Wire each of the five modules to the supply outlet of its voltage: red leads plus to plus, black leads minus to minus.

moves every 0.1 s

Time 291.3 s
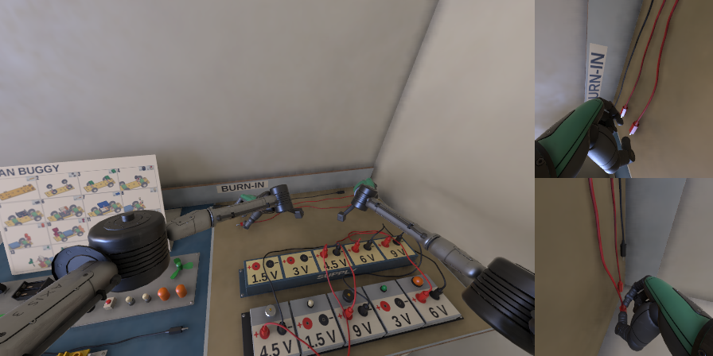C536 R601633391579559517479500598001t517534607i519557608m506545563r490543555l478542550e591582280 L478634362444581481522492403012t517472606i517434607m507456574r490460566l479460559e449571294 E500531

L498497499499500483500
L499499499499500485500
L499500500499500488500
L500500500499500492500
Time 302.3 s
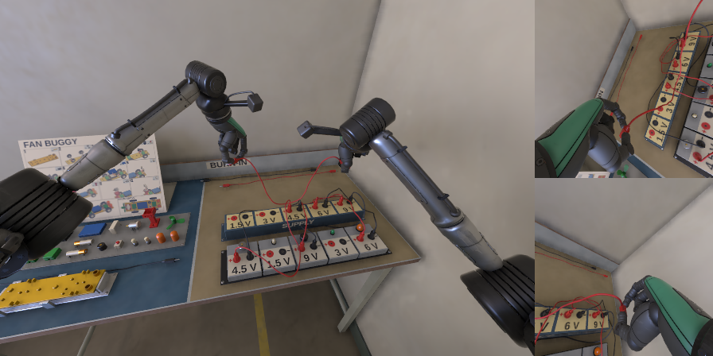C536 R551575361517597518527478594002t518534607i519556608m506546562r490544556l477542550e591580281 L475575362485596476464472411001t520465607i522444608m507454562r490456556l478458551e421554294 E500531

hold
R495501495501502504500 L497501498498502495500
R489502490503504509500 L494502497496504491500
R482503485504505511500 L490503495495505488500t503485491i500514490
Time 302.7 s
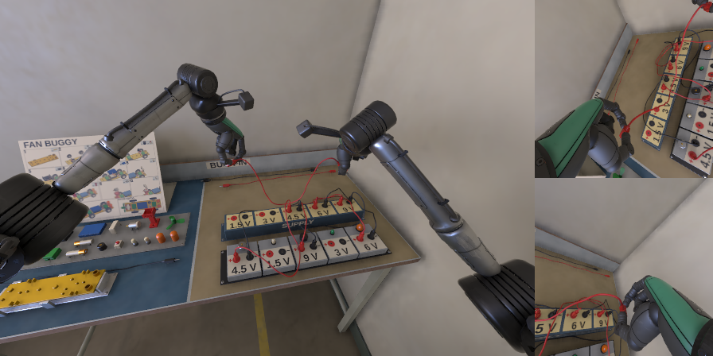C536 R548576358510598520532478592002t518534607i519556608m506546562r490544556l477542550e590582280 L474576362492596474459473413001t520465607i522443608m507454562r490456556l478458551e419555293 E500531

R477502480504505512500 L488502493495506487500t503486492i500513491
R470503474503506513500 L485504490495506486500i501512492
R465504470503506513500 L484504489494506486500t501486492i502511494
R460504467504506513500t500517491i503485490m500499501r500499500 L482504489494507486500
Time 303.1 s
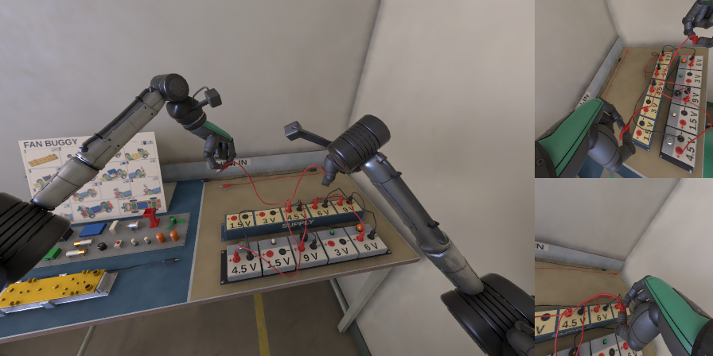C536 R535577348494597524543480588002t518534607i519556608m506546562r490544556l477542550e585589278 L469577357508594467447476419001t522465607i518444608m507454562r490456556l478458551e413560289 E500531

R457503465504506513500t501519489i504483488e483512498 L482503489494507486500
R454503464504505514500t502522486i505480485e508482511 L484504489494506485500
R454506465504506514500t503524484i505478483e525457522 L487506490493506485500
R459514470503507515500t504526482i506476480e516464520 L492511495493507485500
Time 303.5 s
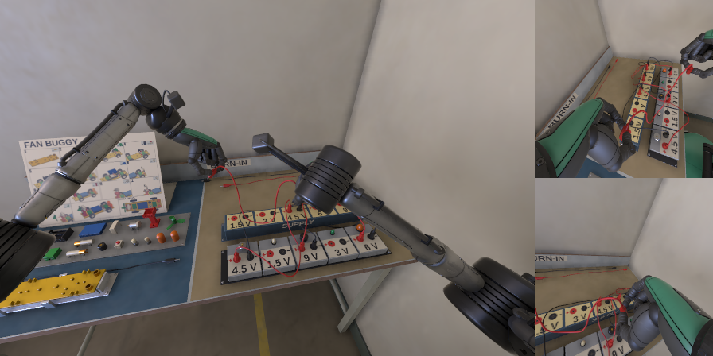C536 R517579333478592532554484582001t516534607i518556608m506545563r490543556l477542550e586584282 L463579353523588458435482426001t522465607i518443608m507454562r490456556l478458551e408565285 E500531

R461521475503507516500t504527481i506476479e497488510 L498516500492508484500t500485491i503513492
R465531485503507517500e491511498 L506525507492508483500t499486492i502511493
R473540496504507516500t504525482i506477480l501500500e494521487 L513533513493508483500t500485491i503513492
R483550503504506515500t503522486i504480484m500501499r500501499e502525479 L517543515494507485500t500482489i503515490
